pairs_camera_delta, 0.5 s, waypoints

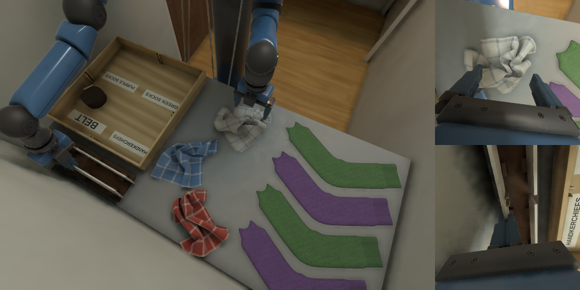R -462 61 684, -4 51 86, 47 -75 47, 5. L 114 -123 725, 4 37 93, 87 44 -22, 94. Base. Camera 731, -4 -37 -93

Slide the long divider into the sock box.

R: position x=+1 y=-6 z=-12 rotation rx=-0.4 ry=+0.1 rz=-0.1 grip=-1 | L: position x=+0 y=-1 z=+1 | base forward=+0 left=+0 turn_left=+0.0
